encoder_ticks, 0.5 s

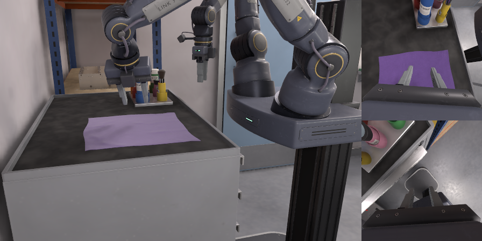R joints -18 -3 -6 141 -27 50 68, 248 -202 1031, 0 -1 -100, -58 -81 1, 38. L joints -13 48 -11 74 18 70 -104, 534 67 1028, -19 -45 -87, -97 24 8, 47. Torso joints 592. Base. Camera 625 897 1216, -25 -92 -29, -97 26 0
1842,2018,1982,3655,1737,2613,2817,38,1902,2597,1921,2886,2248,2842,865,47,592,0,0,2048

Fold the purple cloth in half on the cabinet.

1730,2278,2029,3479,1766,2571,3212,38,1877,2544,1796,2963,2088,2740,933,47,592,0,0,2048
